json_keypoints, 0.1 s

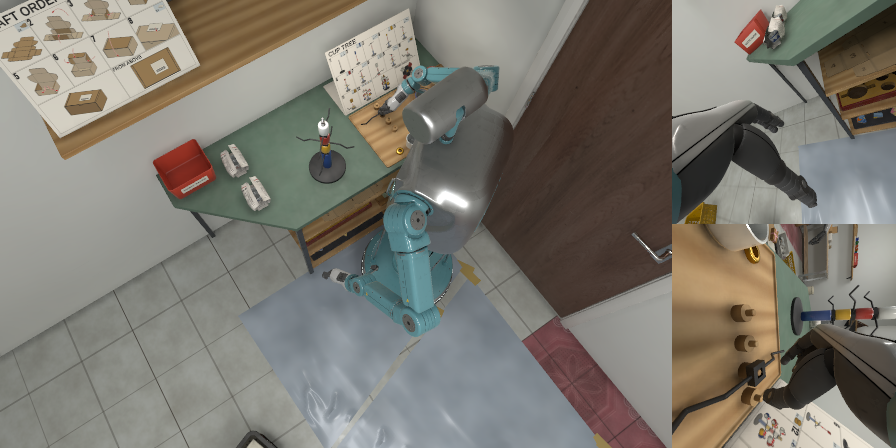R 370 -405 852, 61 -6 -79, 10 100 0, 28, tips 15 17 125, 15 77 125, 6 43 74. L 189 360 800, 0 0 -100, -100 0 0, 96, tips 15 12 123, 21 -106 124, 4 -106 125. Base. Camera -52 740 2586, 19 -31 -93, -89 -46 -3
{"right": {"points": [297.3, -397.4, 947.4, 367.9, -428.7, 852.4, 372.7, -380.6, 852.4], "thumb": [15.2, 16.9, 124.6], "index": [15.4, 77.1, 125.2], "middle": [6.3, 43.4, 74.5]}, "left": {"points": [189.1, 359.7, 920.4, 130.9, 359.8, 800.5, 246.9, 359.9, 800.3], "thumb": [15.2, 12.0, 123.1], "index": [21.2, -105.7, 124.2], "middle": [4.1, -106.2, 125.3]}, "base": [0.0, 0.0, 0.000]}

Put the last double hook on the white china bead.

{"right": {"points": [296.6, -397.3, 941.8, 368.0, -428.9, 847.5, 372.8, -380.4, 847.5], "thumb": [15.4, 16.4, 124.7], "index": [15.4, 77.2, 125.2], "middle": [6.3, 43.4, 74.6]}, "left": {"points": [189.1, 359.7, 920.4, 130.9, 359.7, 800.5, 246.9, 359.8, 800.3], "index": [21.2, -105.6, 124.3], "middle": [4.1, -106.1, 125.3]}, "base": [-0.2, 0.1, 0.000]}
